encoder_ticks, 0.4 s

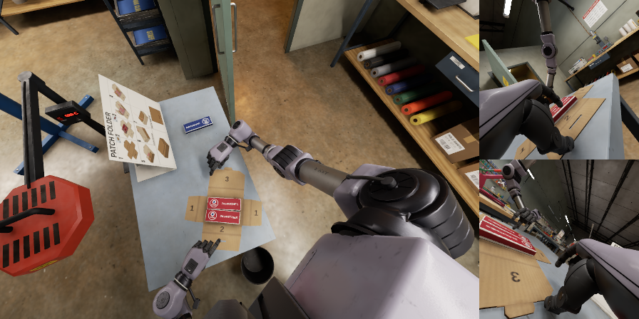R joints 27 13 26 -99 93 51, 464 -151 37, -2 59 -81, -2 81 59, 37, tips 15 10 125, 24 82 126, 5 43 74, -11 40 66, -27 37 59. L joints -25 10 86 -90 74 64, 232 82 38, 10 -58 -81, -13 80 -59, 37, tips 15 -10 125, 24 -82 126, 5 -43 75, -11 -40 66, -27 -37 59. Torso joints 652. Base. Camera 199 -40 839, 25 -26 -93, -72 -69 0
2359,2194,2338,923,3101,2634,37,15,10,125,24,82,126,5,43,74,-11,40,66,-27,37,59,1768,2163,3025,1020,2895,2775,37,15,-10,125,24,-82,126,5,-43,75,-11,-40,66,-27,-37,59,652,0,0,2048

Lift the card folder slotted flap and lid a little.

2355,2192,2342,922,3098,2634,38,15,10,125,23,82,126,5,43,73,-11,40,66,-27,38,59,1769,2160,3020,1017,2892,2773,37,15,-11,125,24,-82,126,5,-43,75,-11,-41,66,-27,-37,59,652,0,0,2048
